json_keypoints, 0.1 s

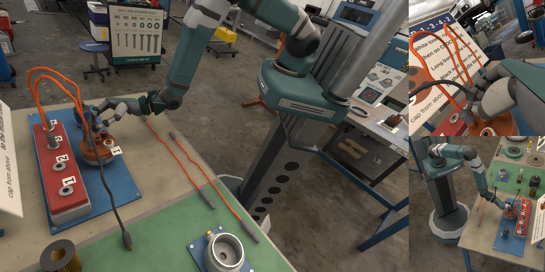R 635 335 980, 39 86 -34, 91 -41 0, 13, tips 15 34 124, 20 62 125, 4 61 125. Base. Camera 356 800 1403, -6 -77 -63, -97 -10 21
{"arm": {"points": [588.4, 232.2, 1020.2, 619.7, 341.9, 979.6, 649.5, 328.5, 979.5], "thumb": [15.4, 33.8, 123.5], "index": [20.3, 61.6, 125.0], "middle": [3.5, 61.3, 124.8]}, "base": [0.0, 0.0, 0.000]}

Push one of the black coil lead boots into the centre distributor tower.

{"arm": {"points": [585.3, 230.9, 1003.9, 623.7, 339.2, 967.8, 641.9, 330.9, 967.7], "thumb": [19.0, 54.3, 116.0], "index": [19.9, 46.7, 119.6], "middle": [3.9, 56.1, 122.9]}}
